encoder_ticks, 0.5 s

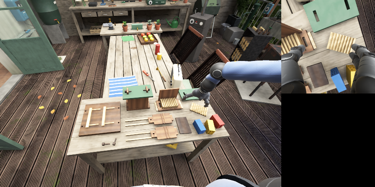R joints 95 66 -122 111 -56 -22 -116, 691 -503 117, 26 -10 -96, -41 -91 -2, 146, tips 0 -85 177, 15 84 178, -15 83 178. Torso joints 830. Base. Camera 134 -18 865, 68 -7 -73, -11 -99 -1
3128,2802,665,3309,1412,1796,731,146,0,-85,177,15,84,178,-15,83,178,830,0,0,2048

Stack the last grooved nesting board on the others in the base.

3110,2792,644,3170,1384,1977,741,146,0,-85,177,15,84,178,-15,83,178,828,0,0,2047
